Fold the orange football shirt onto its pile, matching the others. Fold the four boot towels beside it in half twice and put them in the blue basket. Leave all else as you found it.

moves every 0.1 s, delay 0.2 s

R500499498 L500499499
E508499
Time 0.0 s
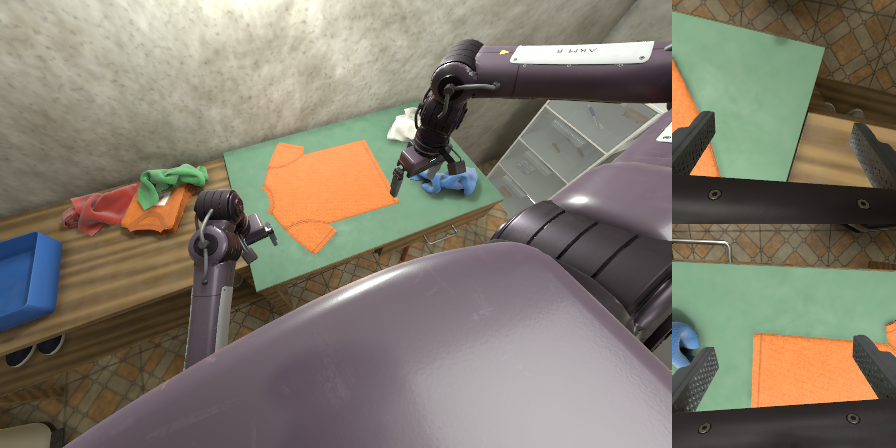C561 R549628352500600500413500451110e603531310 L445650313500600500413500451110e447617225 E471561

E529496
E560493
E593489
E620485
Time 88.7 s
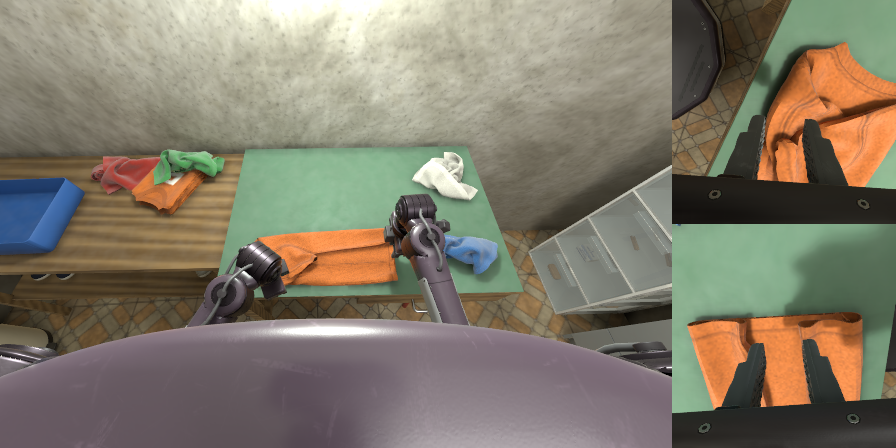C560 R541663324499600501504501400030e557619235 L457662301491599514460484590030e421612212 E500560

hold
B500500499
B500502493
B499506480
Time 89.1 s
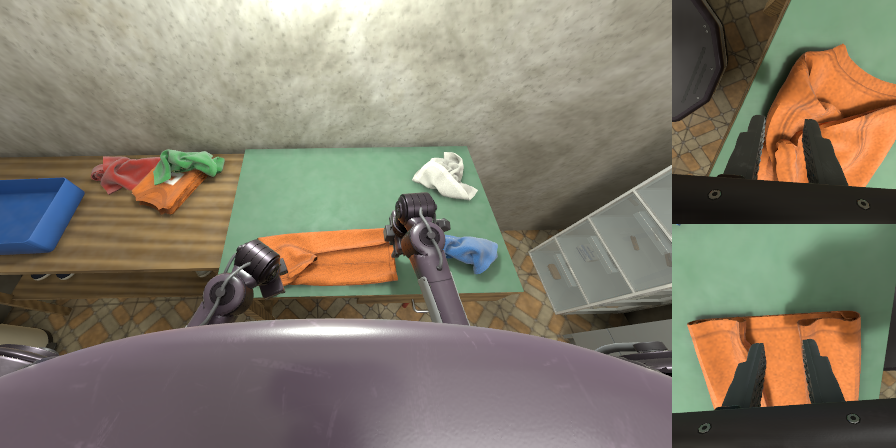C560 R541663324499600501503501400030e557619235 L457662301491599514460483590030e421612213 E500560

B499510466
B499514454
B498518444
B498520436
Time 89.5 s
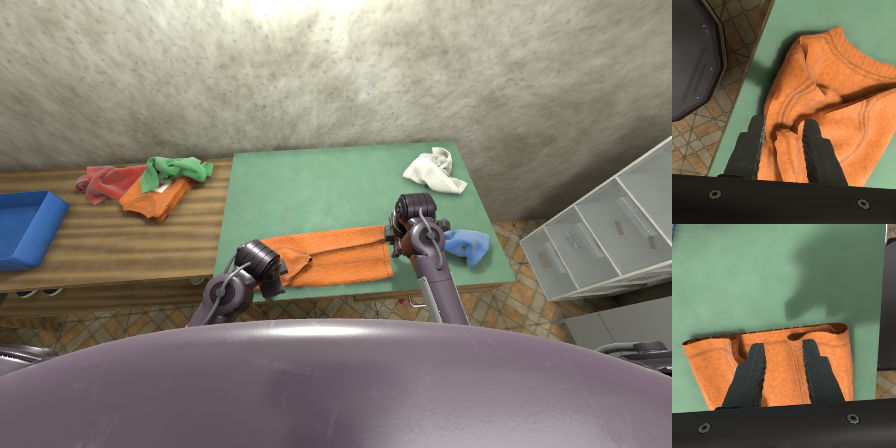C560 R541663324499600501503501400030e557619236 L457662301491599514460483590030e422612211 E500560

B498521430
B499522428
R501500500499500500500 B499522428
R500500500 B499521431
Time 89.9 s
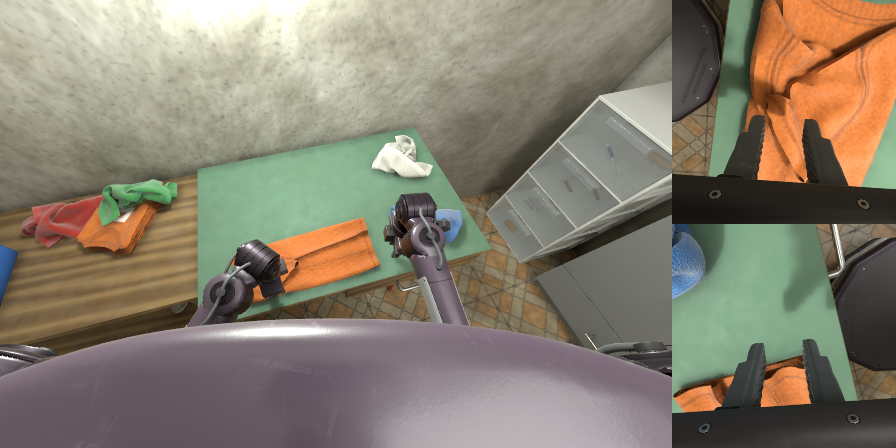C560 R541663324499600501503501400030e558619237 L457662301491599514460483590030e422612211 E500560

B498519437
B498517446
R501499498 B499513456
B499510468
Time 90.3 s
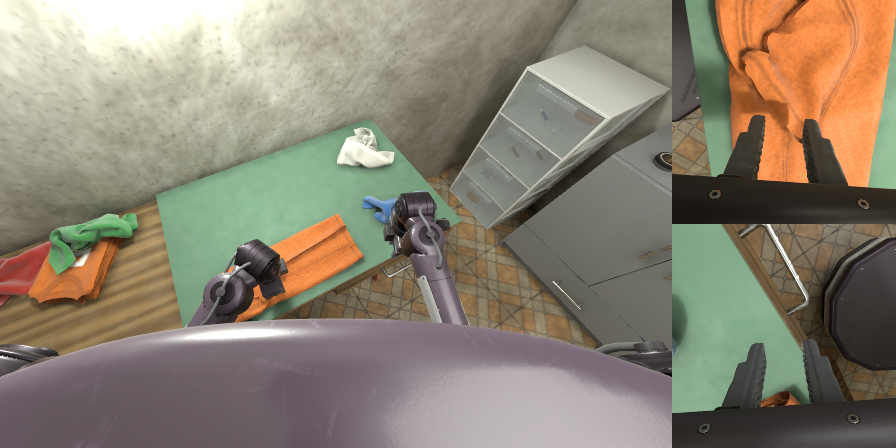C560 R541664324499600500504500400030e557619235 L457662301491599514460483590030e421612213 E500560

B499506482
hold
hold
hold
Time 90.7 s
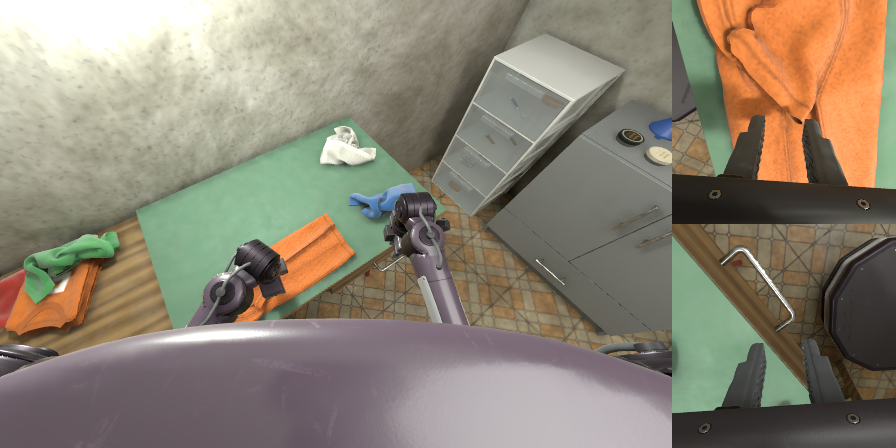C560 R542663324500600500503500400030e557619235 L457662301491599514460483590030e421612213 E500560

hold
hold
hold
E511502
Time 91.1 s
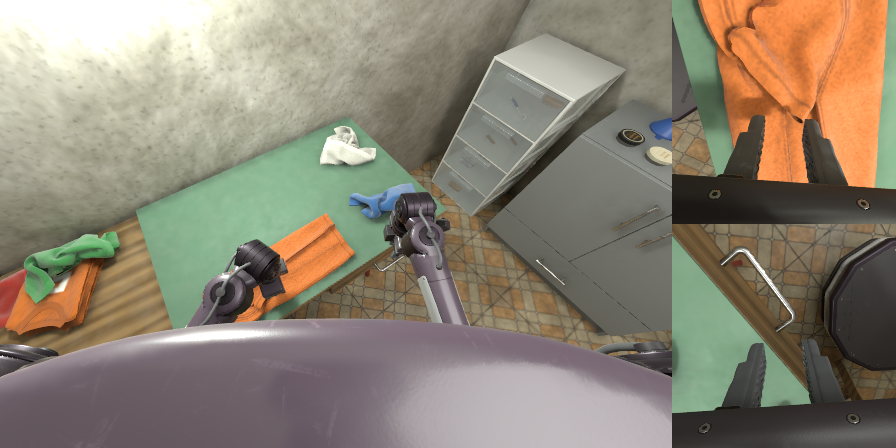C560 R541664324499600500503500400030e557619235 L457662301491599514460483590030e421612213 E500560

E529506
E542508
E537507
hold
